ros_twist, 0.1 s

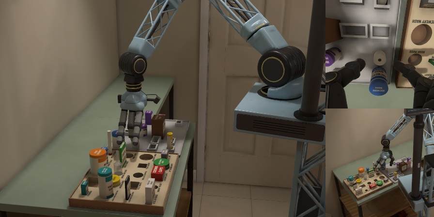R 578 183 83, 0 0 -100, -24 97 0, 63, tips 0 -44 176, 30 124 157, 0 42 178, -30 125 157. Camera -118 1474 717, 38 -86 -34, -91 -40 -1

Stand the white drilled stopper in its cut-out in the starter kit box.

twist: {linear: {x: 0.000, y: 0.000, z: 0.000}, angular: {x: 0.00, y: 0.00, z: 0.00}}
gripper: {position: 0.064}
thumb: {thumb_x: 0.000, thumb_y: 0.000, thumb_z: 0.000}
index: {index_x: 0.000, index_y: 0.000, index_z: 0.000}
middle: {middle_x: 0.000, middle_y: 0.000, middle_z: 0.000}
ring: {ring_x: 0.000, ring_y: 0.000, ring_z: 0.000}
